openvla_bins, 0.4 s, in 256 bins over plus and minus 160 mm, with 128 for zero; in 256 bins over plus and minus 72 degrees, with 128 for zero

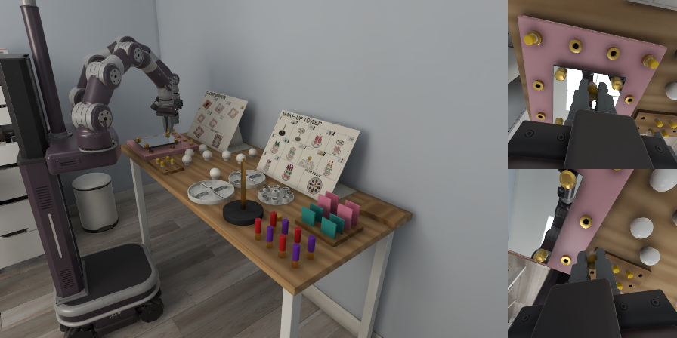R -427 -197 1611, -2 92 39, 97 11 -23, 14. L -433 -265 1767, -1 92 38, 59 31 -74, 14. Base. Camera 600, 1 -92 -40

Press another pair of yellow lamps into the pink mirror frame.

125 131 152 128 132 129 0 133 127 162 128 117 124 1 128 128 128
